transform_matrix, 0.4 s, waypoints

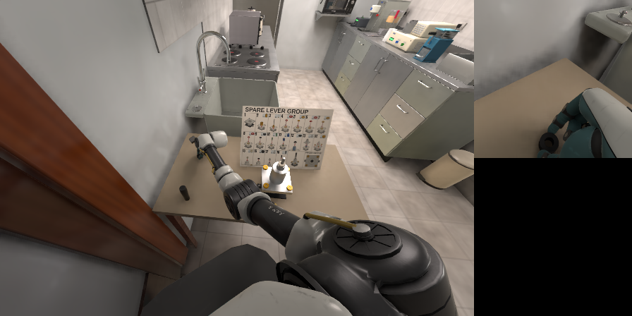R 692 -153 15, 5 37 -93, 99 -14 0, 12, tips 15 29 125, 15 67 126, 6 44 74, -10 40 66, -21 39 60. Base. Head -29 46. Camera 90 -41 657, 57 -33 -75, -48 -88 3
matrix: 0.133 0.990 0.054 0.692 0.917 -0.144 0.372 -0.153 0.376 0.000 -0.927 0.015; gripper: 0.012; thumb: 0.015 0.029 0.125; index: 0.015 0.067 0.126; middle: 0.006 0.044 0.074; ring: -0.010 0.040 0.066; little: -0.021 0.039 0.060
base: 0.000 0.000 0.000
head: -0.499 0.800

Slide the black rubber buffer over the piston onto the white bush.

matrix: 0.136 0.989 0.050 0.690 0.916 -0.145 0.375 -0.156 0.379 -0.006 -0.926 0.030; gripper: 0.000; thumb: 0.016 0.037 0.122; index: 0.016 0.058 0.124; middle: 0.006 0.044 0.071; ring: -0.010 0.040 0.063; little: -0.021 0.039 0.058
base: 0.000 0.000 -0.001
head: -0.488 0.802
